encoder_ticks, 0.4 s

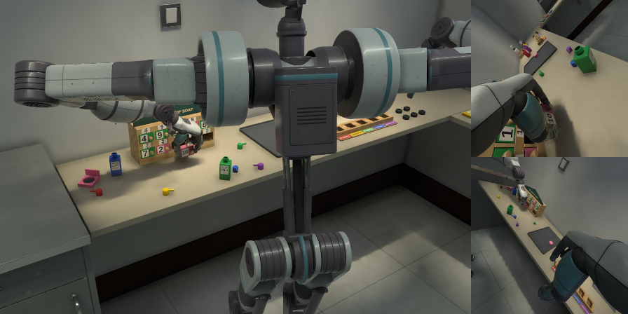R joints 87 116 -72 125 123 -56 -47, 386 -512 325, -1 0 -100, 67 74 0, 44, tips 21 13 153, 21 102 155, 9 54 93. L joints 96 74 -109 125 60 -28 -10, 520 245 59, 20 8 -98, -37 93 0, 31, tips 22 -23 153, 22 -93 154, 9 -56 78. Torso joints 508. Camera -1004 349 897, 85 -16 -49, -18 -98 2
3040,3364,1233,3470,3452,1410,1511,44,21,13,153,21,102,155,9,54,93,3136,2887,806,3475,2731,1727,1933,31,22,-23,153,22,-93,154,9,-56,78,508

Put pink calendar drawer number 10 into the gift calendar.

3040,3365,1232,3470,3452,1410,1510,45,21,13,153,21,102,155,9,54,92,3117,2892,817,3481,2662,1736,1964,16,23,-51,147,26,-65,148,9,-56,78,508
